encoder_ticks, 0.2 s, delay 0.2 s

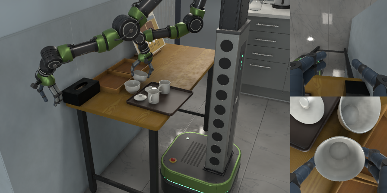R joints -43 11 77 5 -111 7, 400 87 68, 21 19 -96, 78 56 28, 83, tips 0 -49 145, 12 51 147, -12 51 147. L joints 53 44 40 35 -65 117, 520 714 171, -2 -4 -100, 100 -1 -2, 52, tips 0 36 145, 12 -33 146, -12 -33 146. Torso joints 725. Base. Camera -438 1542 826, 43 -77 -48, -88 -47 -3
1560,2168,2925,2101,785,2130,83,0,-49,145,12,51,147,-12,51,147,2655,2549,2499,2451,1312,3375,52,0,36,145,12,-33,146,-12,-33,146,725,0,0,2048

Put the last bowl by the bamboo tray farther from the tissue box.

1586,2173,2911,1983,783,1866,68,0,-34,144,12,38,147,-12,39,146,2655,2549,2499,2451,1312,3375,52,0,36,145,12,-33,146,-12,-33,146,725,0,0,2048
